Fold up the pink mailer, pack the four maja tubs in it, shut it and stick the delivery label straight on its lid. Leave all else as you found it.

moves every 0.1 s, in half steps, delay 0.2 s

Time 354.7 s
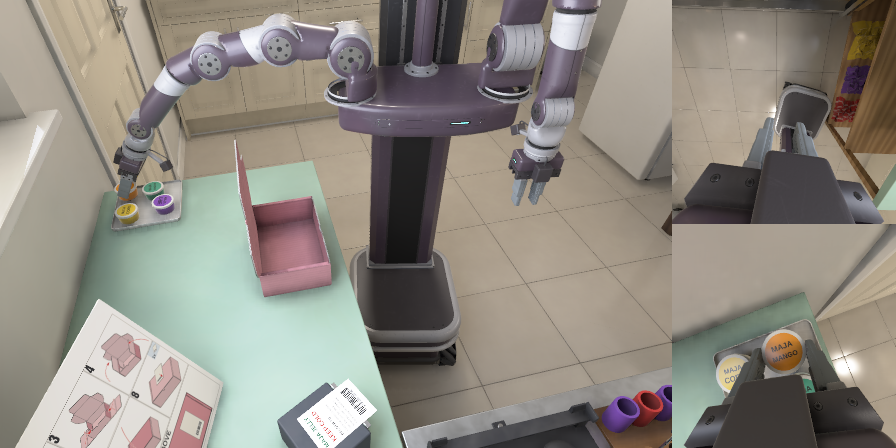C542 R340691507453588498496500600058e422595510 L599672458501600500400501493030e598547476

R596468510496508486500
R607478526496512486500
R610478536496514486500
R609476540497518484500
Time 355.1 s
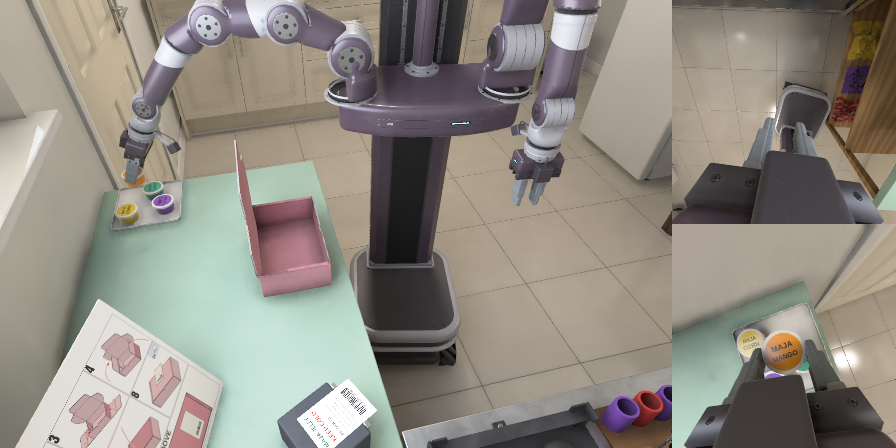C542 R355683507458591498499502600058e427576511 L599672458501600500400501493030e597547476

R609474540497518484500
R608472537497518484500
R609472533497518484500
R610472529497518484500
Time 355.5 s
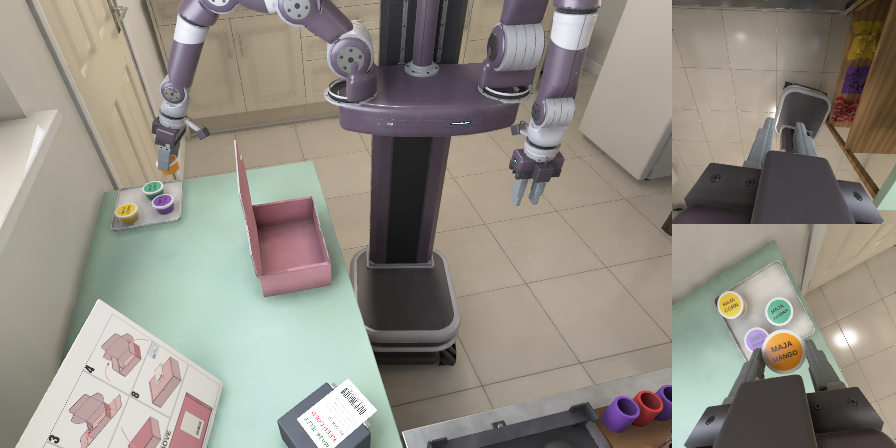C542 R381677516468595500514505599058e436562515 L599672458501600500400501493030e597547476

R610472525496518486500
R611472517496516486500
R614472507497514484500
R613476492498508487500
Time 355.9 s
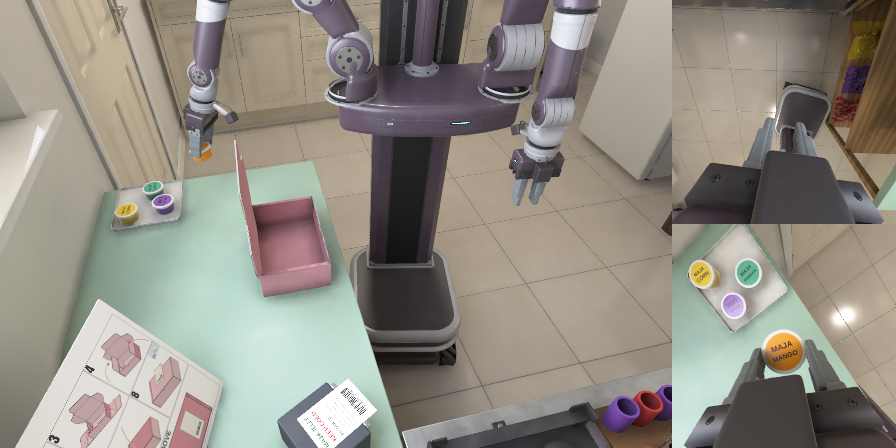C542 R404671520478597501527505596058e447551518 L599672458501600500400501493030e597547476

R612480477498504489500e544462488
R607482460499496491500e548468478
R599488447498488495500e559480470 Le501500498
R587496431499478497500
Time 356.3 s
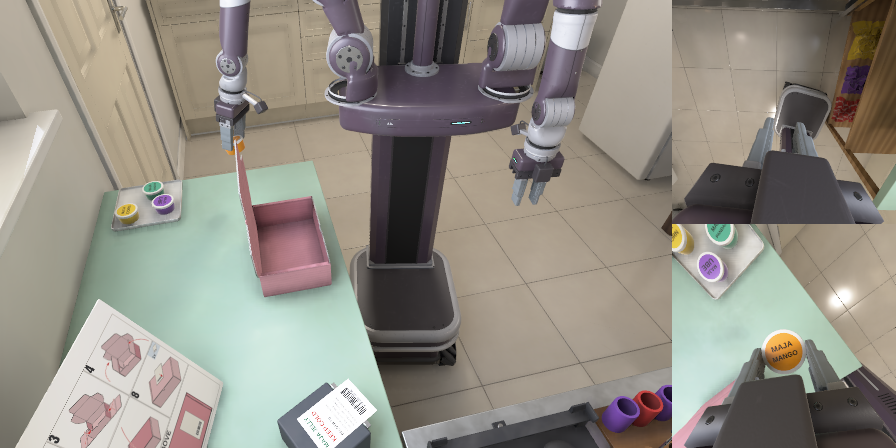C542 R427666516485599500529504595058e457542515 L599672458501600500400501493030e597547476

R577500417498470499500
R566504406497462497500
R554508398497456497500
R543512394494456498500
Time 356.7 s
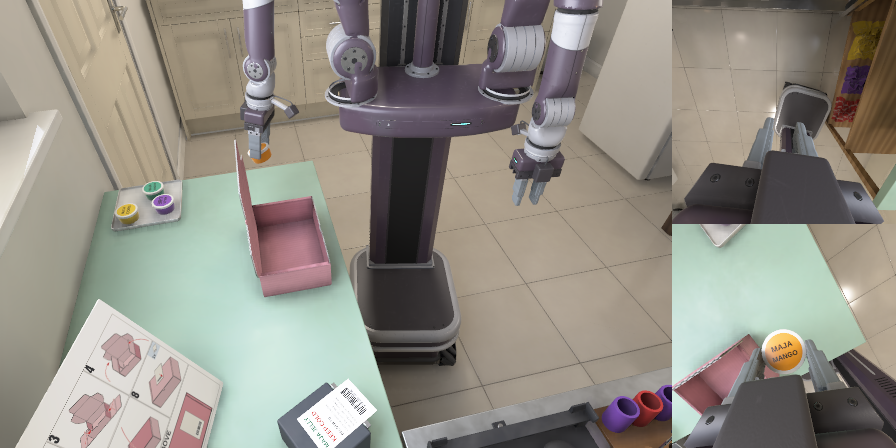C542 R442666502485599498513504599058e468542505 L599672458500600500400501493030e597547476

R535516392494458500500
R528518389490460503500
R521520389487466506500
R516516404485474507500
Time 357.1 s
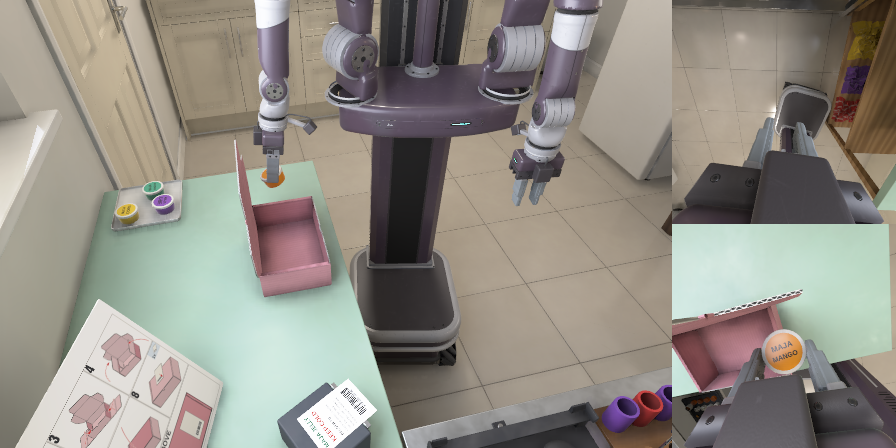C542 R451671480487599492482505598058e474547493 L599672458500600500400500493030e597547476

R511514419484480509500
R507512430483484511500
R503516429481486512500
R502518427480488510500e507536479
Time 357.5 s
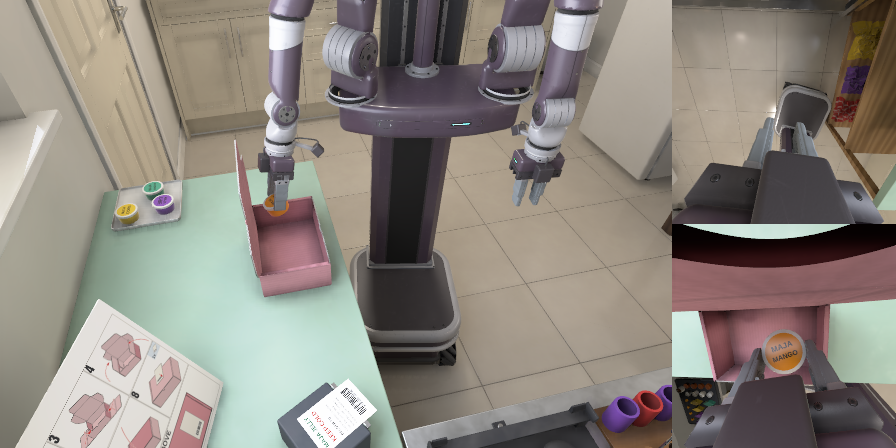C542 R453676459482596479462513592058e481556491 L600672457500600500400500493030e597547476

R503520425480488508500e488528456 Le500498500
R505528417481486506500e482532443
R503528429485488506500e483534445
R501514460e491520470
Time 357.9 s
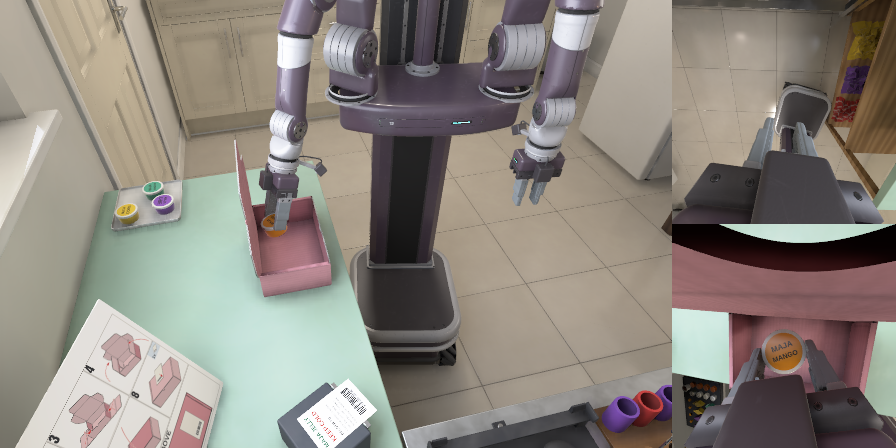C542 R453681445478592468454520587058e480564483 L600672458500600500400500492030e597547475

R502502488e499508491
R502496501497498501500e500502500
Re500500500
hold
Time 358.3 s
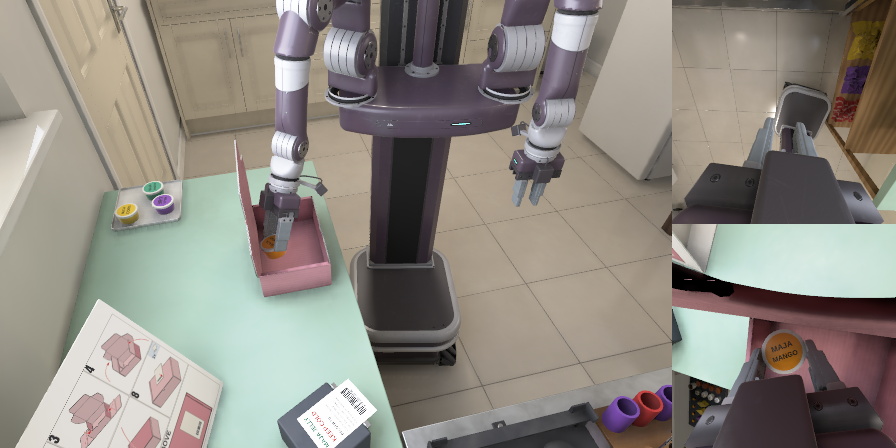C542 R453684438478590463451523584058e479566480 L599672457500600500400500493030e597547476

R501504498
R501526498
R501550498
R500562500
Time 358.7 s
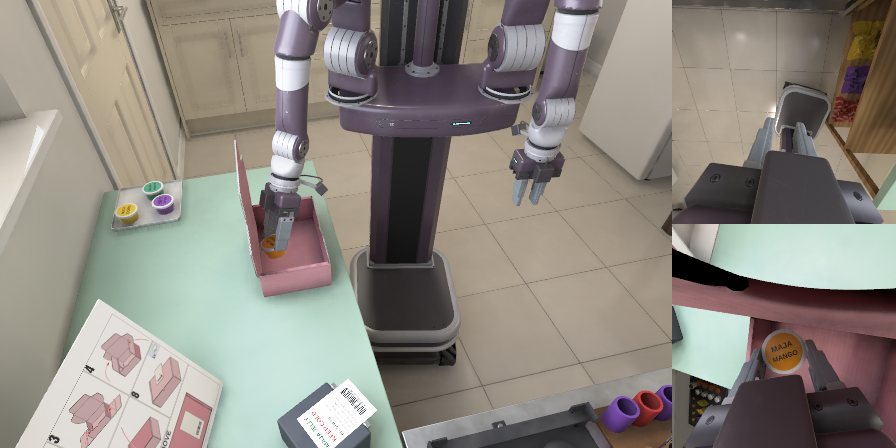C542 R453685437478590462450523584058e478568478 L599672457500600500400500493030e597547476

R500560500
R499548502e484542473
R501534503500500500513
R501516503
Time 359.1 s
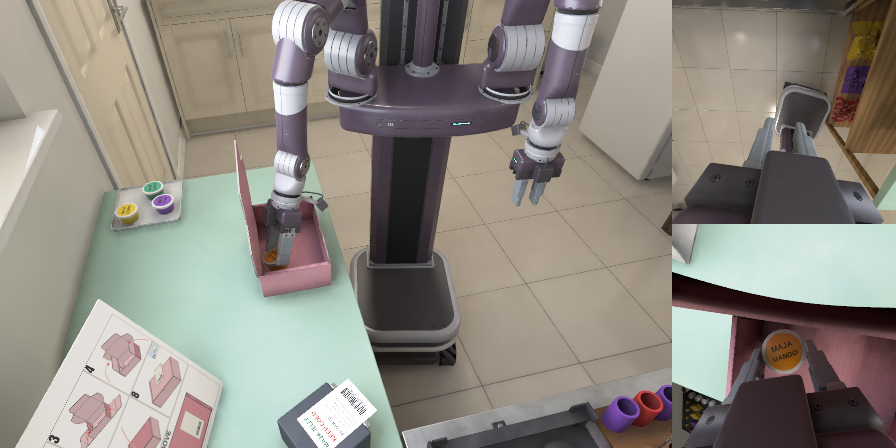C542 R453700437478590462450523584058e474579472 L599672457500600500400500493030e597547476

hold
hold
hold
hold
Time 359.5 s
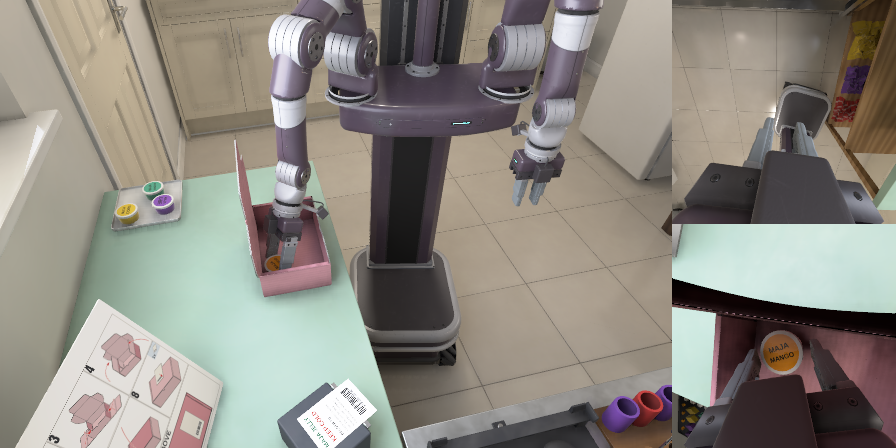C542 R453702437478590462450523584071e474581471 L599672457500600500400500493030e597547475

hold
hold
R501498503
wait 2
R501492503
R501464504
R500438513500502500500
R502434543505508498500
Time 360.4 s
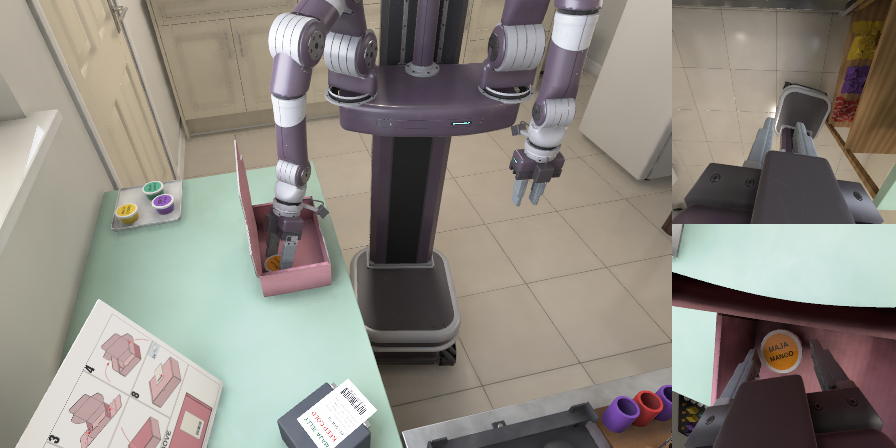C542 R453697438478590462450523584071e474578472 L599672457500600500400500493030e597547475

R505444578513512494500
R502452598521514488500
R500456606527516484500
R497458609527518482500
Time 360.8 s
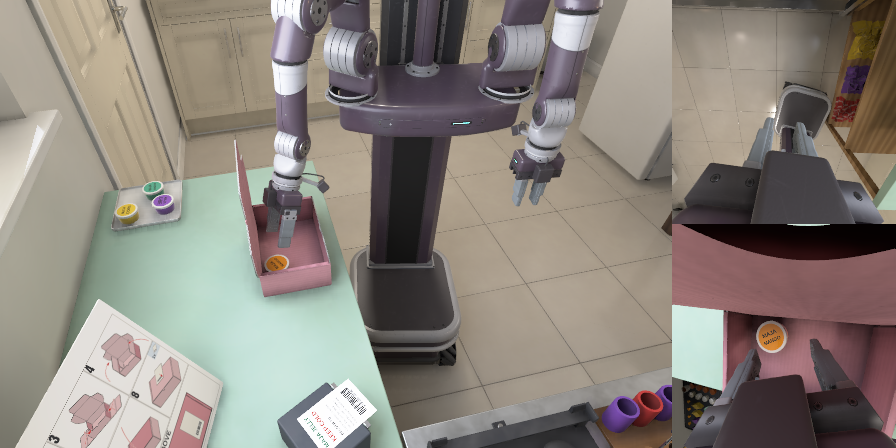C542 R454685454481595474459516590071e476564482 L600672458500600500400500493030e597547475

R495460608525520483500
R490460611517526487500
R485462611511532493500
R479464611506536496500
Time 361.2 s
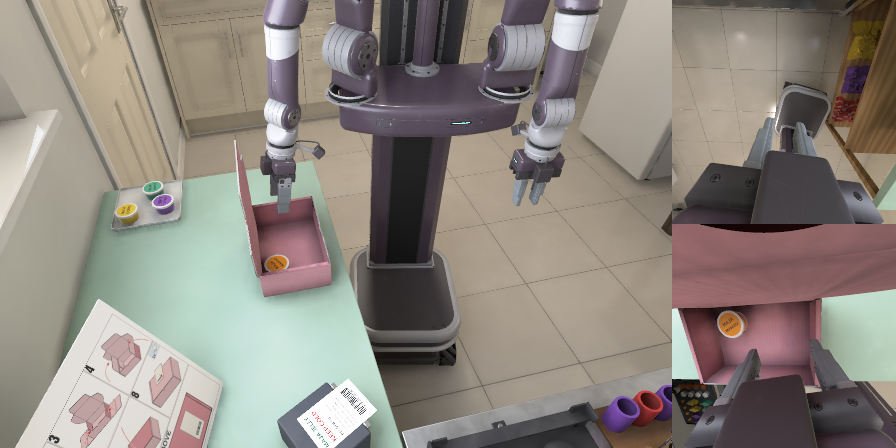C542 R454677474488599489473508596071e474552492 L599672457500600500400500493030e597547475

R472466613503540499500
R460470611502544501500
R447474606503544499500
R429482596504538499500
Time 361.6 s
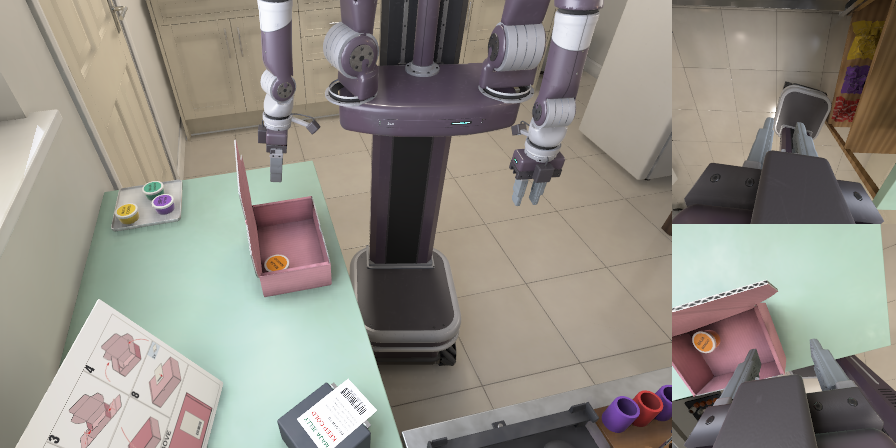C542 R447670498487599495506506600071e470545504 L600672458500600500400500493030e598547475

R413490582504528501500
R402498557503514503500
R393506533502502505500
R389514510502492507500
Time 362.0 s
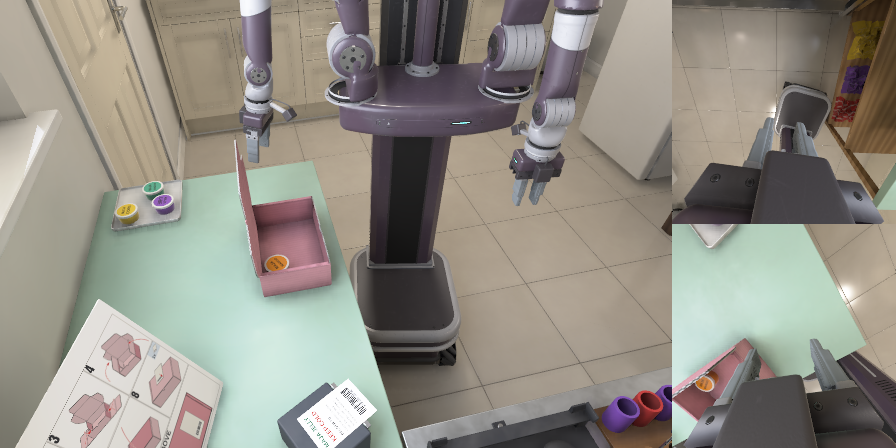C542 R429670512486599499522504597071e459545512 L599672458500600500400500493030e597547475

R391520492501486509500
R393524478502484511500
R395526468502482511500
R397526462501480509500
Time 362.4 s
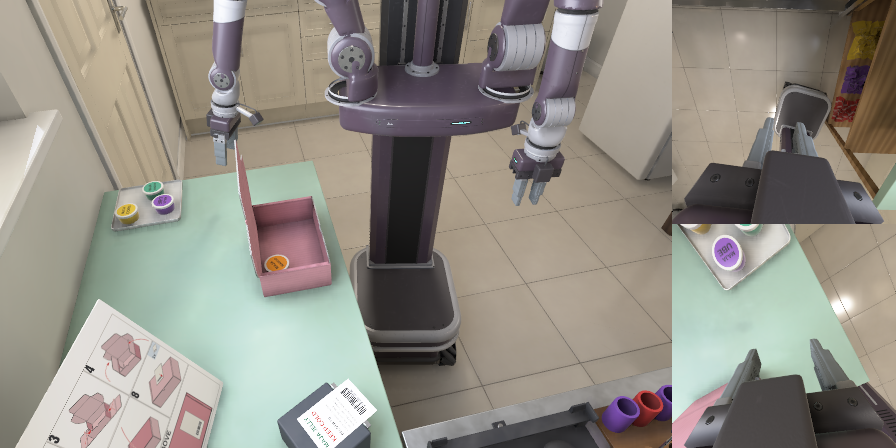C542 R409675510482598499514503599071e448554512 L599672458500600500400500493030e597547475

R399526461501480509500
R400524459501480511500
R400520459501482511500
R398520459501482511500
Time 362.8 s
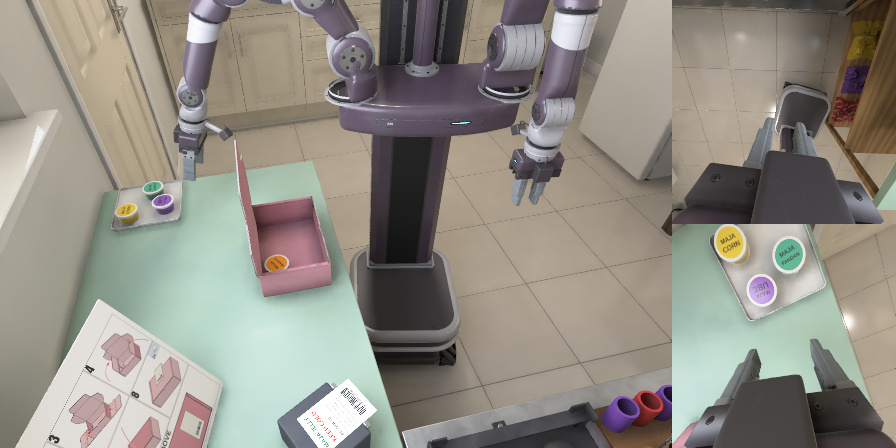C542 R384682501476597497497502600071e438565507 L599672458500600500400500493030e597547475

R397518461502484511500
R398516465501486509500
R403516469501488509500
R415518477499494508500
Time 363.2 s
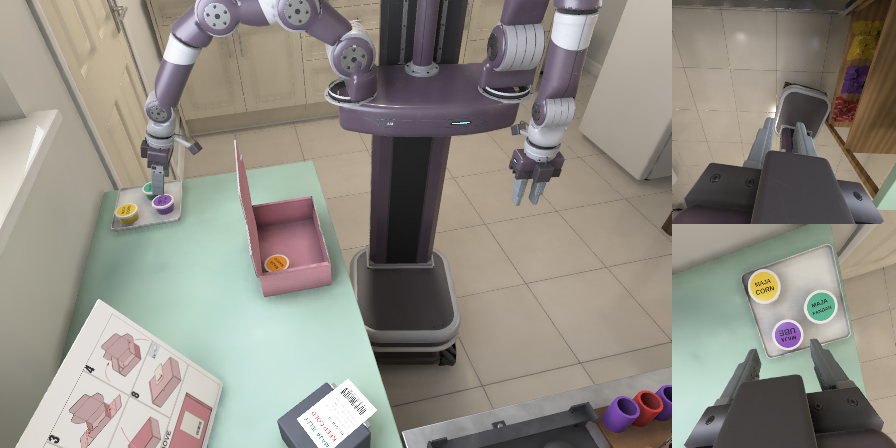C542 R362686493472596495486501599071e429579503 L599672458500600500400500493030e598547475

R431516487
R460510495498500506500
R485502499
hold
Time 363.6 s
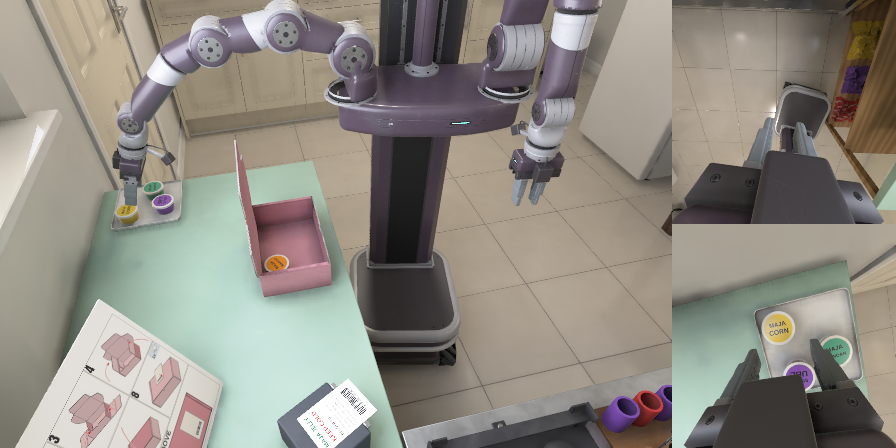C542 R350690491469595495484500599071e424593502 L599672458500600500400500493030e598547475

hold
R491514490
R478532484
R479540487
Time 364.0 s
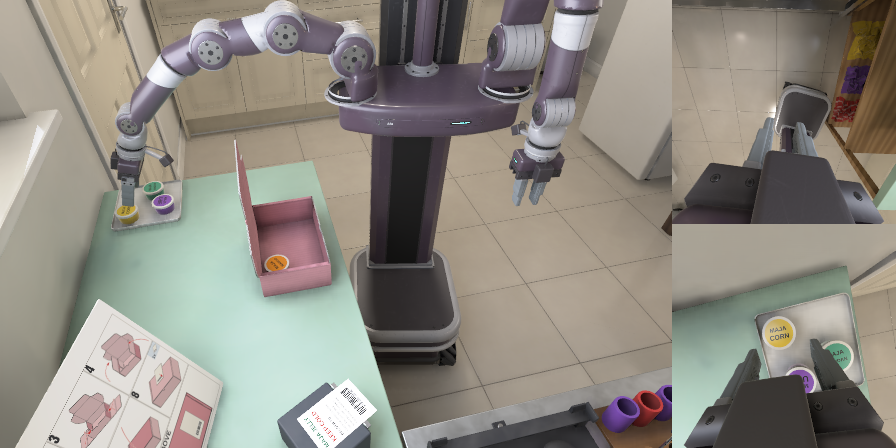C542 R349691490468595494484500599071e423595502 L600672458500600500400500493030e598547475

R484538492
R487536495
R488532498
R494520500
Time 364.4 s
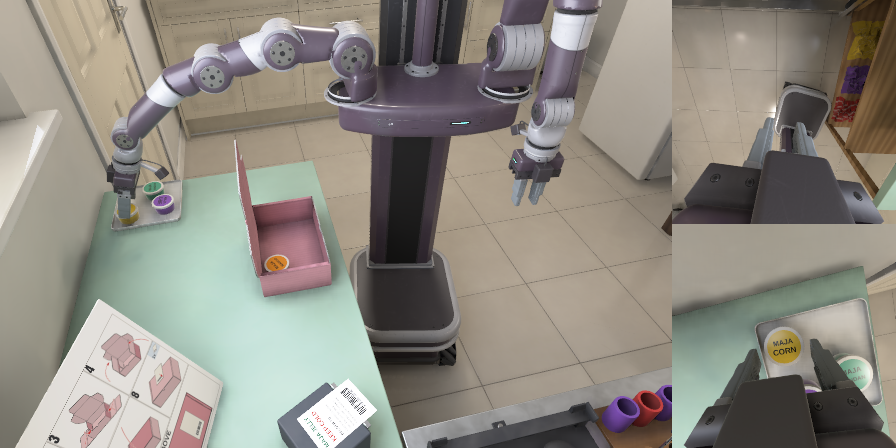C542 R345701488469595494484500599071e422609501 L599672458500600500400500493030e598547475

hold
hold
R502496501500500500483
hold
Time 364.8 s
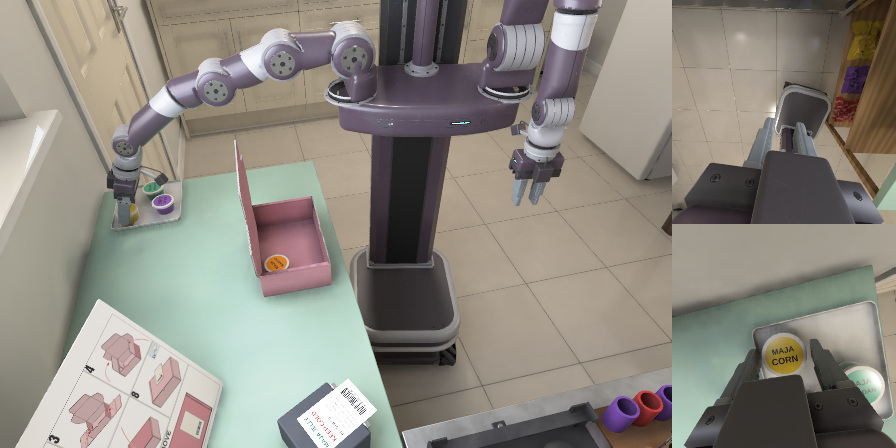C542 R344703488468595494484500599071e422614501 L599672458500600500400500493030e598547475

hold
hold
R504498501500500500495
hold
hold
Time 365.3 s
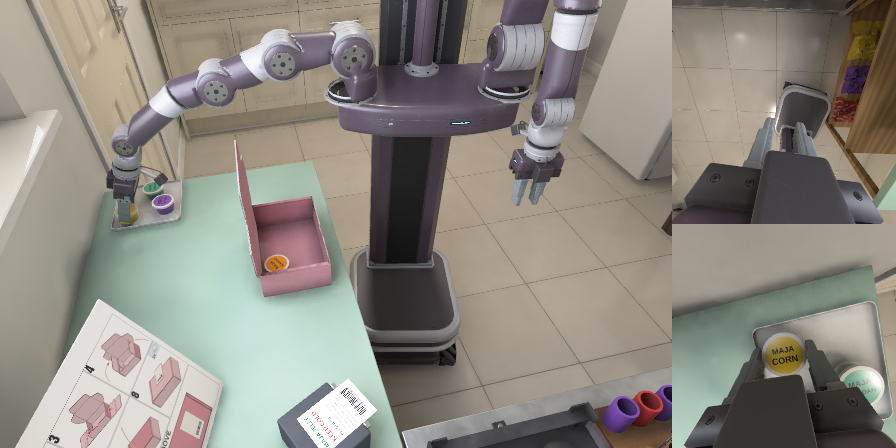C542 R344702488468595494484501599059e422614501 L599672458500600500400500493030e598547475

hold
hold
hold
R504498499
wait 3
R502464501
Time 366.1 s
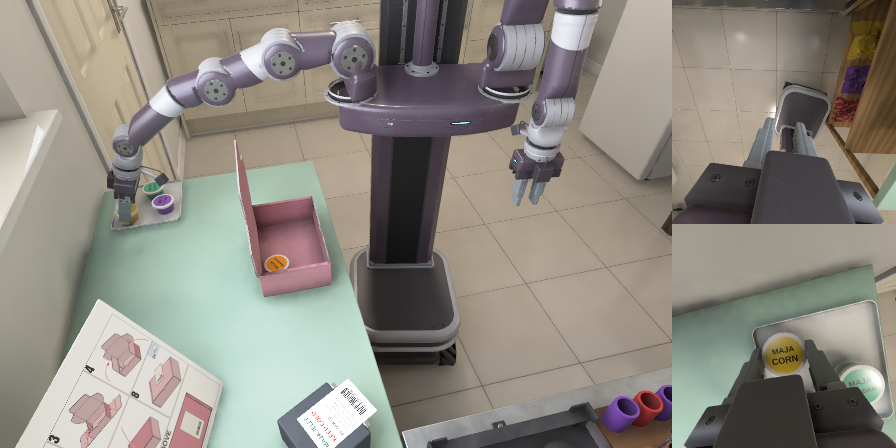C542 R344702488468595494484500599059e422614501 L599672458500600500400500493030e598547475

R506430500
R528416503
R556426509501502498500
R580436515500506494500
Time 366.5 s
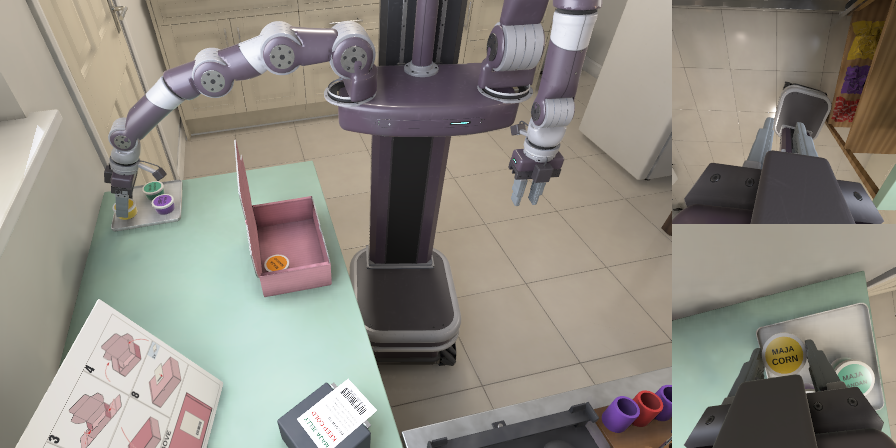C542 R346692488468595494484500599059e423599501 L599672458501600500400501493030e598547475

R596450522499510489500
R604462529499512489500
R605468534498514489500
R604470536498514489500
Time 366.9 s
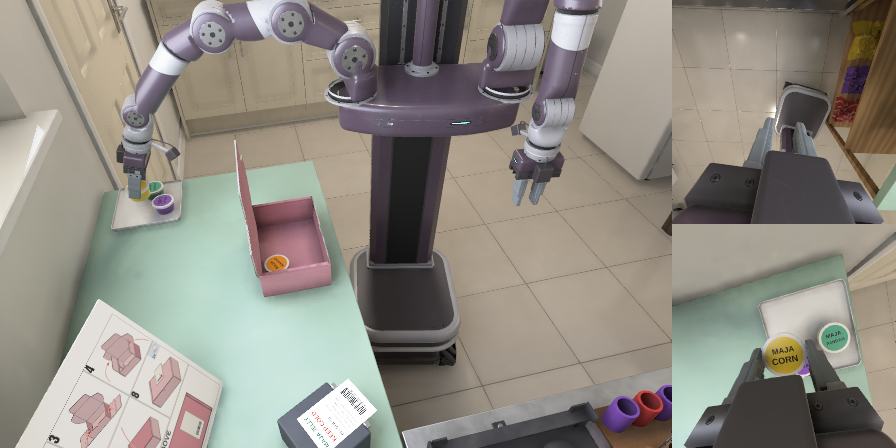C542 R365681492472596496490501600059e430576502 L599672458501600500400501493030e598547475

R603474538499514489500
R605476538499516489500
R605478538499518489500
R608480537499518489500
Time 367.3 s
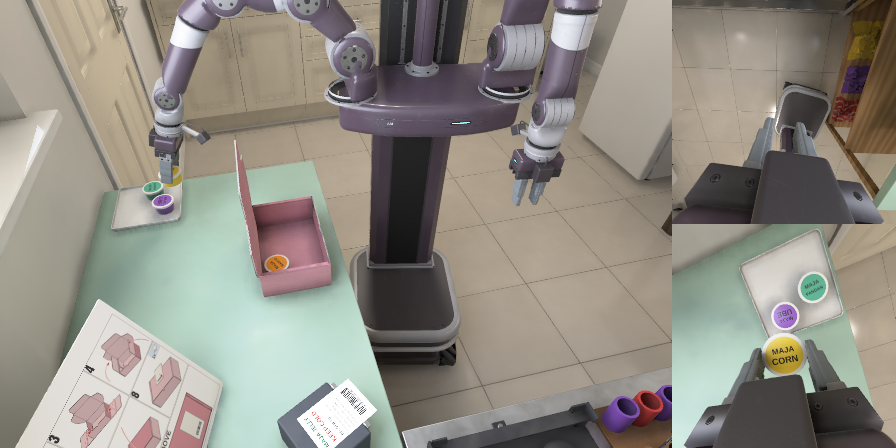C542 R384676498477597497500503600059e440561506 L599672458501600500400501493030e597547475

R608480537499518489500
R607482534499518491500
R608484531499518491500
R610486525498516493500
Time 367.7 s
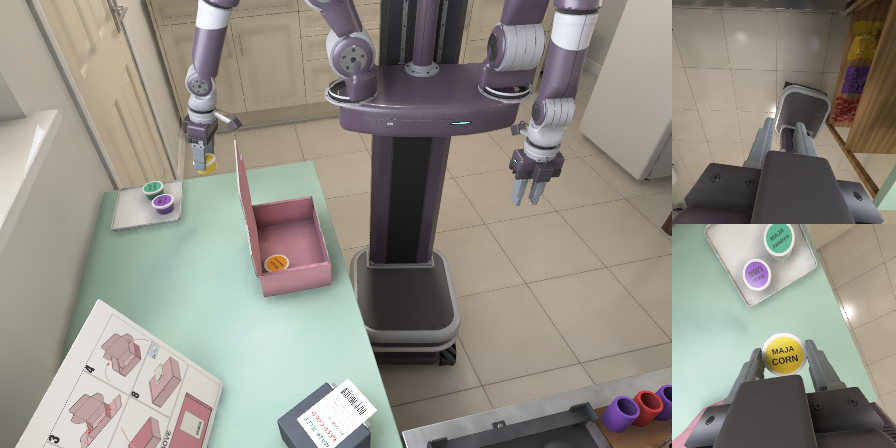C542 R406672506483598499513504599059e451552510 L599672458501600500400501493030e597547475

R611488517499514496500
R611490504
R608494486498500499500e572486493 Le501500498
R598502460498488499500
